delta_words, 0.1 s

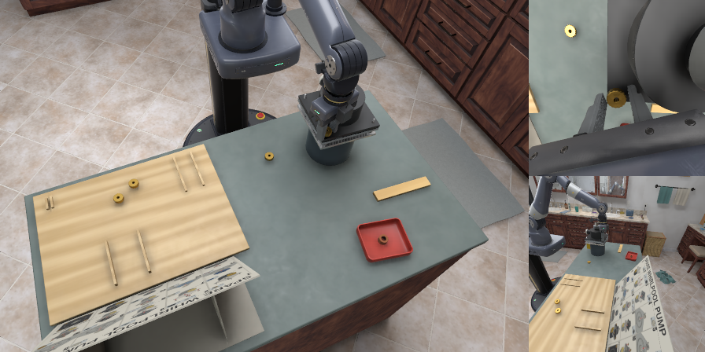R 183 750 634, 0 100 0, 78 0 63, 34. Base. Camera 1782, 3 83 55, 100 -3 0

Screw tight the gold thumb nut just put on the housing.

R up 1 ccw 7 B500500500
